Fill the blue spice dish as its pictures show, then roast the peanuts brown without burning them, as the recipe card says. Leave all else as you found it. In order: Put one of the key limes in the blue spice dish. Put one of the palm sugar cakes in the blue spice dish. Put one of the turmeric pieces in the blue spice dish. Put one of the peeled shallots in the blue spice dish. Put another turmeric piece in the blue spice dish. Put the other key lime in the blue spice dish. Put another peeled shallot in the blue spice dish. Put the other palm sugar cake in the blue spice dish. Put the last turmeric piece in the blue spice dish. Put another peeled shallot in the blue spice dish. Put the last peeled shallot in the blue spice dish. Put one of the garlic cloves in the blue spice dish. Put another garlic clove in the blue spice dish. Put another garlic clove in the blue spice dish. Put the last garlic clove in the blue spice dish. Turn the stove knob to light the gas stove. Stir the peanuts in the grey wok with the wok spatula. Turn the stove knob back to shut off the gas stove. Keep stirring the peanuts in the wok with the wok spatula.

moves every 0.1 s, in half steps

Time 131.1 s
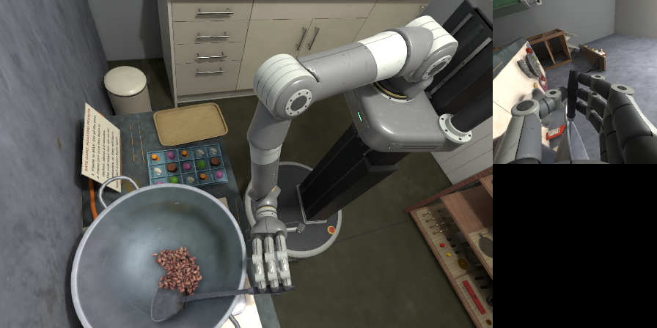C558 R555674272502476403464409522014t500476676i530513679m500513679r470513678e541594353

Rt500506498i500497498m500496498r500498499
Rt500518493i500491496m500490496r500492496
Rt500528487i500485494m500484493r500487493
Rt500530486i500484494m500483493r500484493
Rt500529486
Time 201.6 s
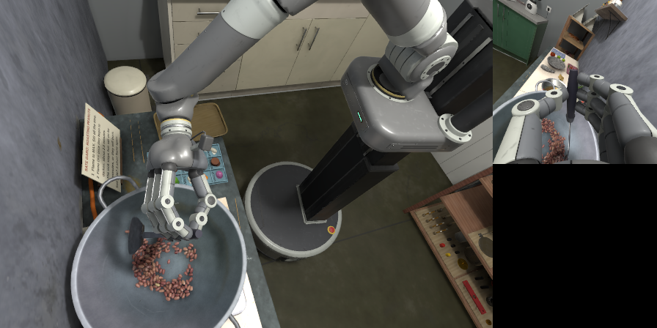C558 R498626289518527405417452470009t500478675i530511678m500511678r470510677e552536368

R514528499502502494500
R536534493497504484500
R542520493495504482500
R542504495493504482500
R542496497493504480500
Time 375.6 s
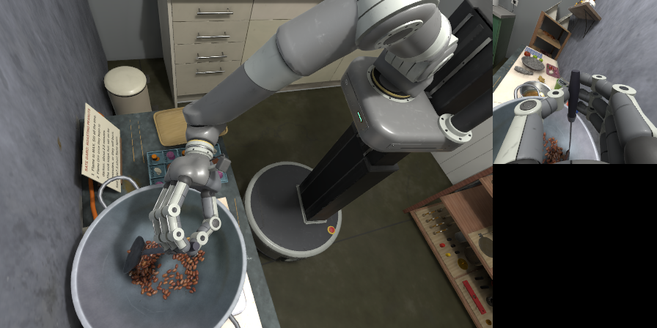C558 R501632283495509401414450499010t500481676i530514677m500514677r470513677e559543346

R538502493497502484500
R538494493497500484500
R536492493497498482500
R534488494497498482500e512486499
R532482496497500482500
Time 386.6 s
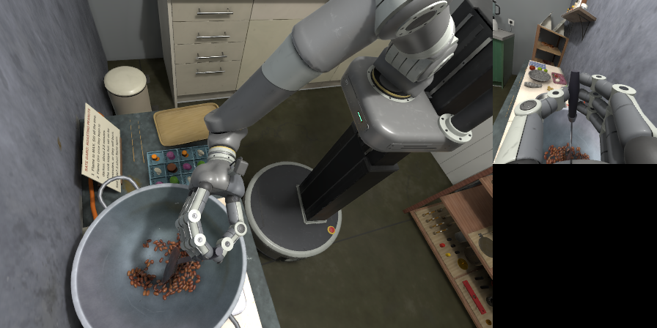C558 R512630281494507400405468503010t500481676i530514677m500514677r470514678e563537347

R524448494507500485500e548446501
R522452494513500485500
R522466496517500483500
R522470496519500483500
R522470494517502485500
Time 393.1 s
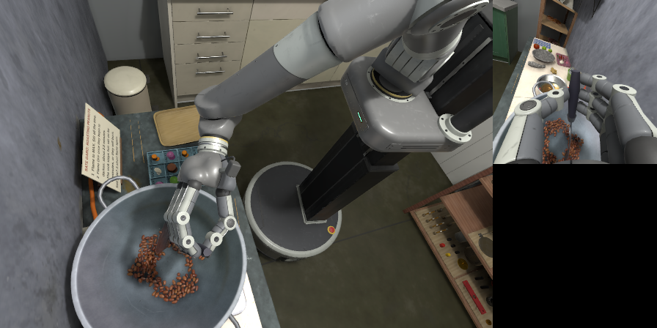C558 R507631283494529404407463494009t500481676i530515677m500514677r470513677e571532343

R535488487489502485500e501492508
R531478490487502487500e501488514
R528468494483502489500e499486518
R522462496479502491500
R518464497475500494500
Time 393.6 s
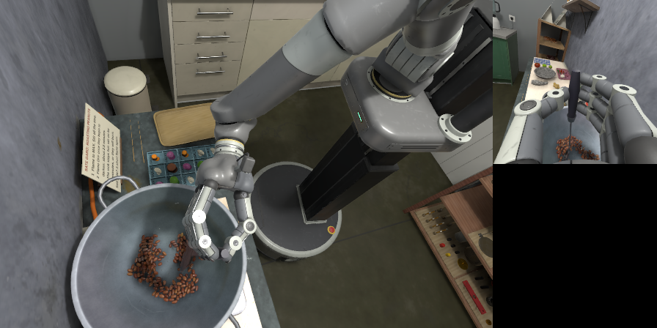C558 R515624280495515401403474501009t500481676i530515677m500514677r470513677e571529347

R518474497473498494500
R520482497473498494500
R522482496471500494500
R522480496472500496500
R518486497474498496500e463530517
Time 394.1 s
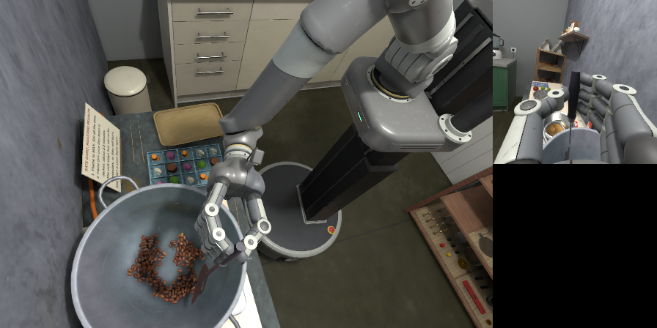C558 R520618279495493400402480506009t500481676i530515677m500514677r470513677e562533354

R516492495476496496500e465534513
R510498495486498497500
hold
R502498502498498500500
hold
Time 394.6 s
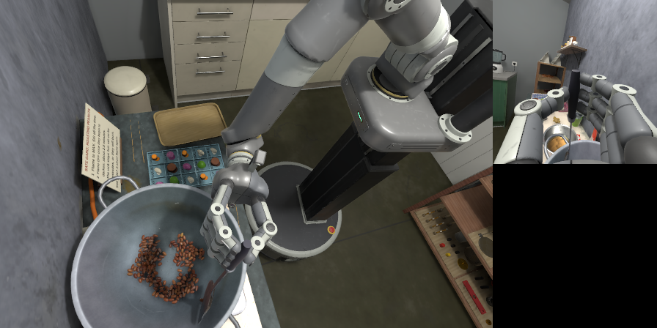C558 R523616278496479402402484507009t500481676i530515677m500514677r470513677e557537356

hold
hold
Ri500485494r500487495
hold
R498504500
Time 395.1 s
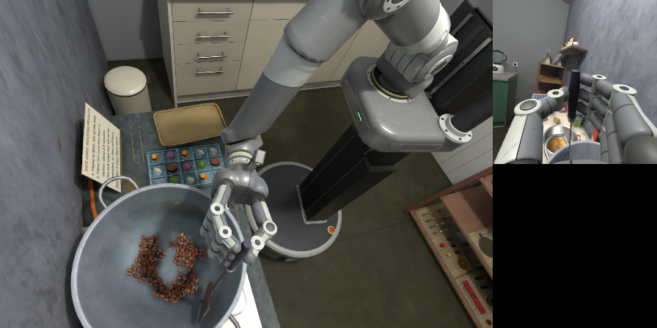C558 R523616278497479402402484507009t500481676i530515677m500514677r470513677e557538356

R488528505502500506500
R477556510507500514500
R467556510509502517500e485540481
R465540509509504517500
R466526504511504517500
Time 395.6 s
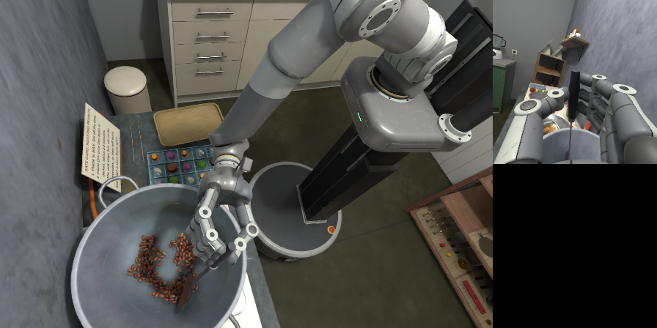C558 R517627280498484401404474506009t500481676i530515677m500514677r470513677e553546353

R466522506511506517500
R464516507511504517500
R464508507511504517500
R468488506513504515500
R472466506513504513500e531466484
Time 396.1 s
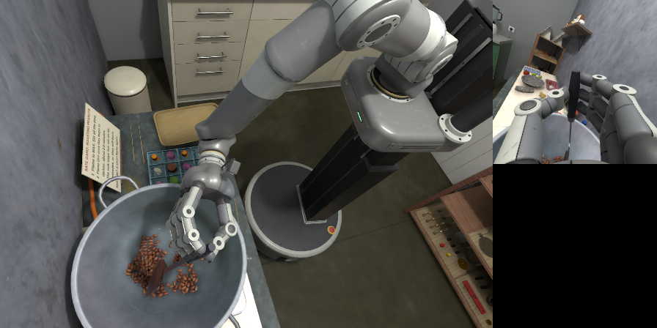C558 R507631282496495400410457506010t500481676i530515677m500514677r470513677e555546350

R473468508515502513500
R468486506517502515500
R465504509515502515500
R471518510515502513500
R494526504508502501500
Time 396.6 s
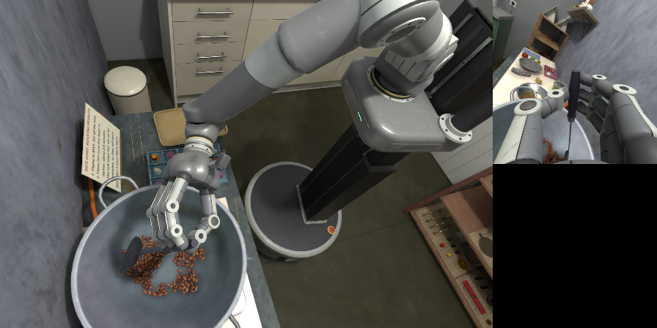C558 R498629284494509401416445500010t500481676i530515677m500514677r470513677e560542346

R524526494501500490500
R536516493497500484500
R538504493497500482500e506494498
R538494495497500482500e510490497
R538490493497500482500
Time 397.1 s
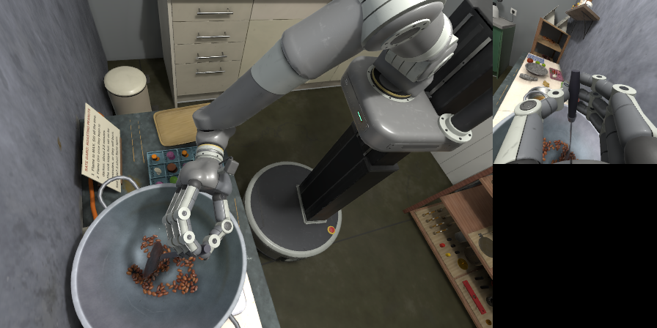C558 R507632282495508400409458501010t500481676i530515677m500514677r470513677e561542345

R534488494497500482500
R532484494497498482500
R528466494501498484500
R524450496507500485500
R522450496511500485500e554444500
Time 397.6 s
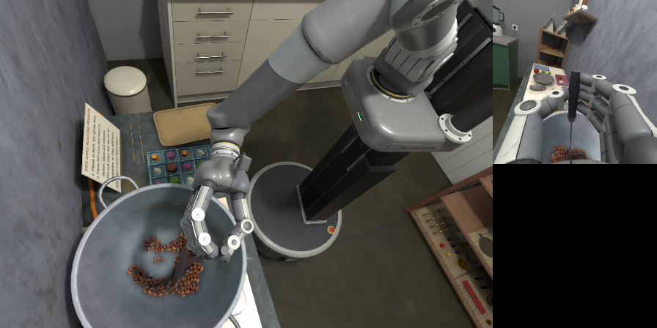C558 R515625281497509401404473501010t500481676i530514677m500514677r470513677e567532347

R524462494515500485500
R522470492517502485500
R524470494517502483500
R524474498517502483500
R520486499515502487500
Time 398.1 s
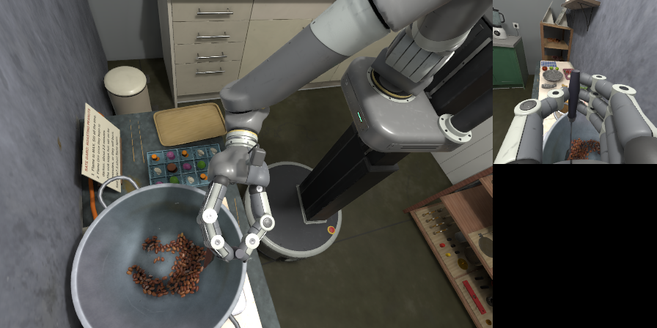C558 R522616279498525403401489499010t500481676i530514677m500514677r470513678e582520348

R500520500508500499500
R478554504501496512500e464542475
R464558507497494518500e452554473
R465544509495496520500e459546483
R469530510495496520500
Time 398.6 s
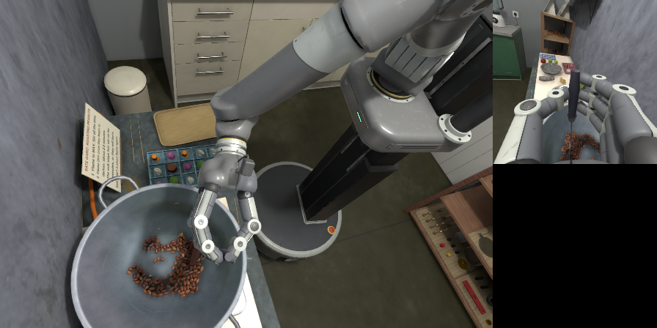C558 R516627280498526403402479496010t500481676i530514677m500514677r470513678e575528344

R469522510497496520500
R467518508497498520500
R467512508495498518500
R474492506489498517500
R482472503483500513500
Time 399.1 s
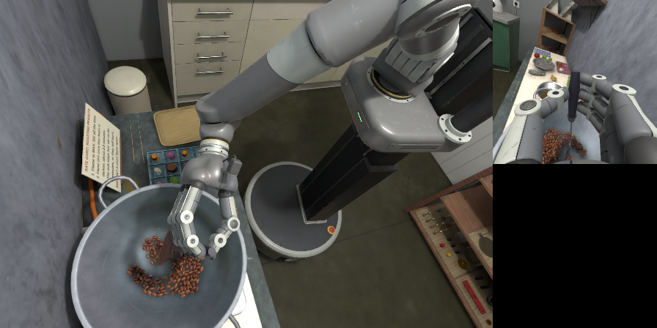C558 R508630282497520402408462495010t500481676i530515677m500514677r470513678e567535344

R486476501477500514500e471518516
R484492499475500514500
R482504497473502514500
R480506497473502514500
R482512497473500514500
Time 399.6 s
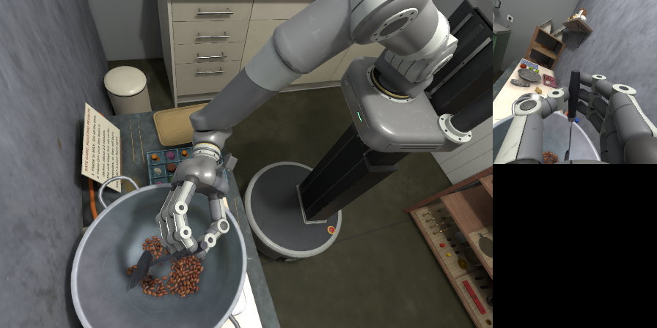C558 R503627282495496400413451506010t500481676i530515677m500514677r470513677e556544350

R483520493477502514500
R488516495485502509500
hold
hold
hold
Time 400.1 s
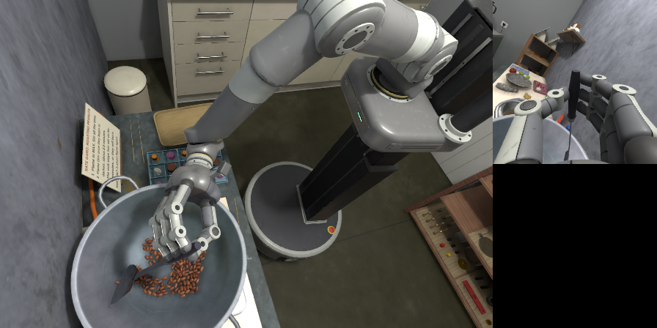C558 R500629281495484401417446513010t500481676i530515677m500514677r470513677e549553353

hold
hold
R502500500
hold
R512508499502500496500
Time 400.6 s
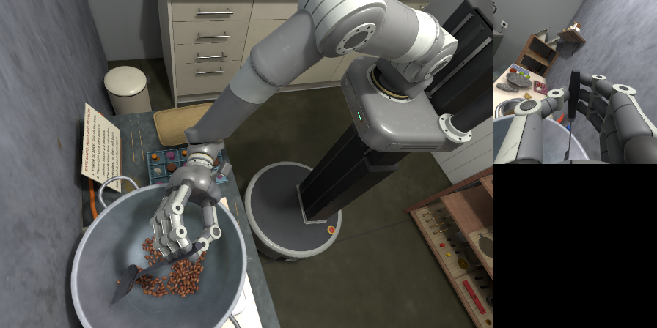C558 R501630281495484401417446513010t500481676i530515677m500514677r470513677e550553352

R526518500503500488500e509496487
R534514500505500484500
R536502499505498482500
R534492500505496482500
R534486500505496482500
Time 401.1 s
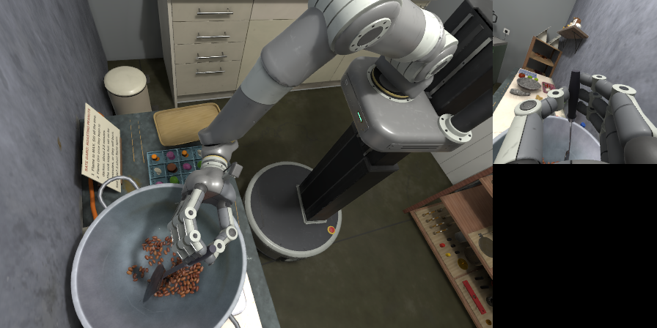C558 R509632281494489401409460510010t500481676i530515677m500514677r470513677e553549351

R532474498505496484500
R528460496505498486500
R526454496507498485500
R528456496507496483500e542446499
R528460496507498481500e542450499
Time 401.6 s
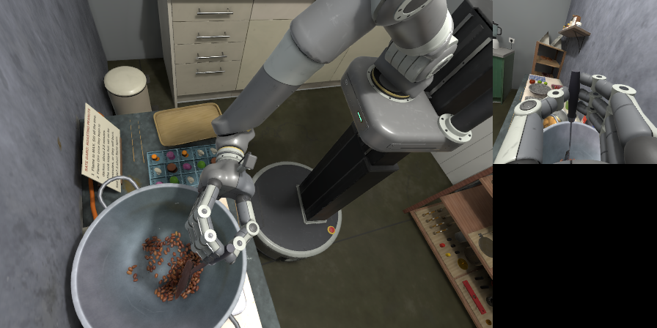C558 R517622280495496400404474506010t500481676i530515677m500514677r470513677e562535351

R528464494507498481500e540452503
R528474494507498483500e536460503
R526488494507500483500e530472500
R508514497506500494500
R484542503505498510500
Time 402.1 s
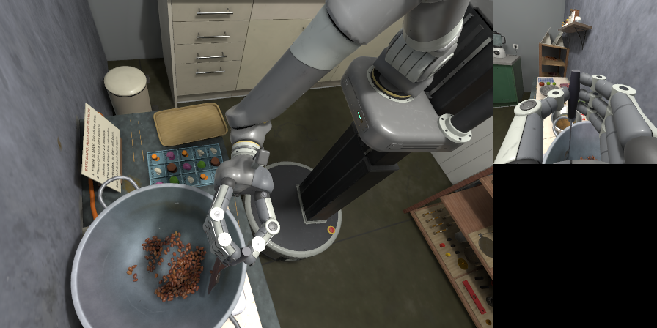C558 R524618278495503400401488504010t500481676i530515677m500514677r470513677e570527351

R467550508503500518500
R465540509503500518500
R471528508505500518500
R471524508505500520500e491524485
R466522506503500520500e491524485
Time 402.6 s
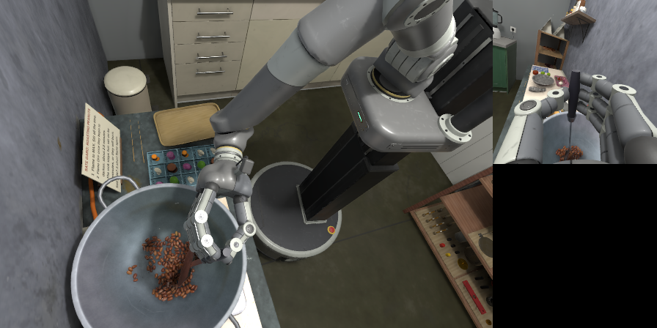C558 R515629280495506400404471503010t500481676i530515677m500514677r470513677e563537348

R464518507503502518500
R471500508507502516500
R476478508511500513500
R480472507515500509500
R478478508521500509500
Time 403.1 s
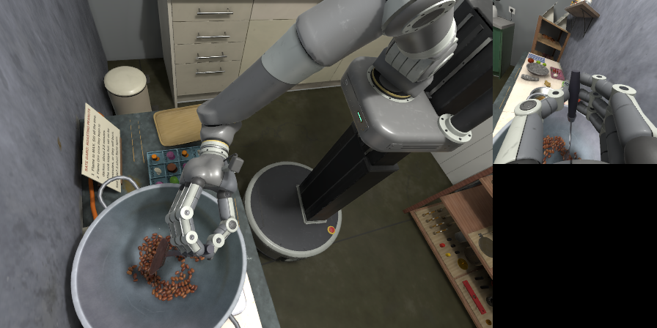C558 R507628282494514401409459500010t500481676i530515677m500514677r470513677e565536346

R479486510525500508500
R479488512525498506500e537480481
R479496516525498506500
R479506516523498508500
R496518506512500501500
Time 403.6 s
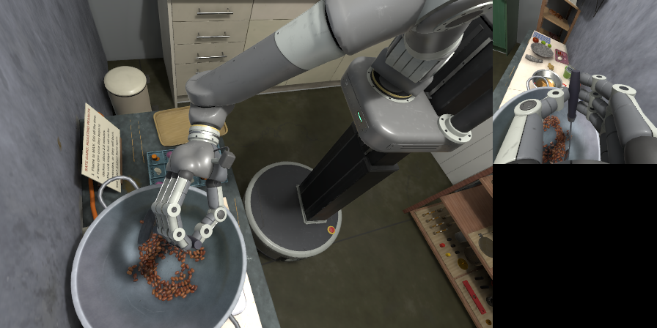C558 R501627286494535407412454488010t500481676i530515677m500514677r470513677e573531342

R520530493497504490500
R533526486489506485500
R535510483487504485500
R535498485489504485500
R535490487489504485500e504492504
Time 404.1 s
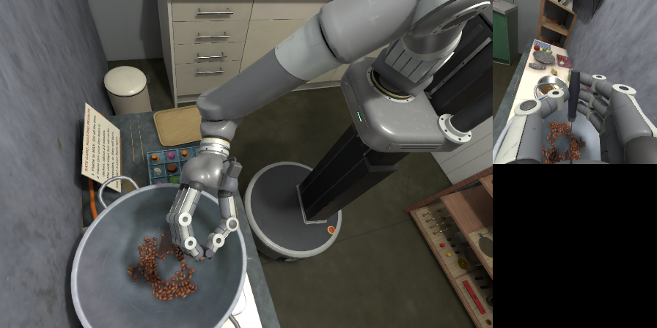C558 R508631282494529404407465495010t500481676i530515677m500514677r470513678e571532343

R533482490487502485500e502490506
R529472492485502487500
R524466494481502491500
R520462497477500494500
R518466497475500494500
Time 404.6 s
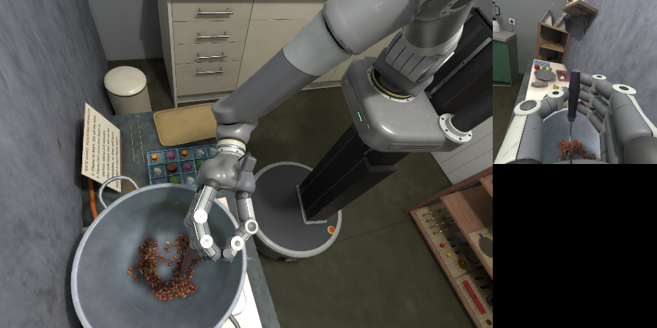C558 R516623280495513401403475502010t500481676i530515677m500514677r470513677e570529347

R520476497473500494500
R522482496471498494500
R522480496471498494500e465524519
R520484497471498494500e465528517
R520492495473498494500
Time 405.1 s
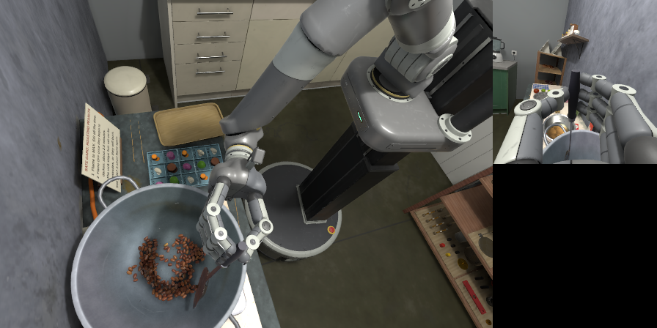C558 R522617279495488401402482507010t500481676i530515677m500514677r470513677e562534353

R512496495482498497500
R504498500
hold
hold
hold
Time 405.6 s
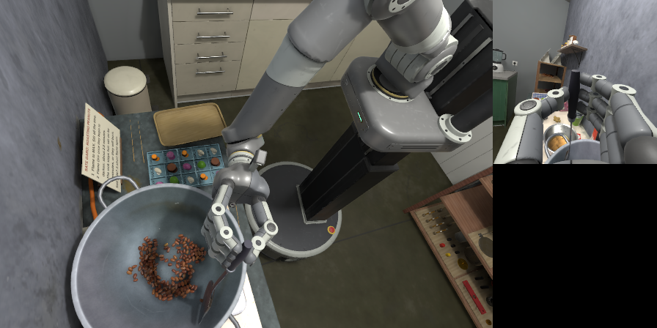C558 R524616278496480402402484507010t500481676i530515677m500514677r470513677e558537355

hold
hold
R488530503502502506500
R472560506507504514500
R465558509511504515500e486538479
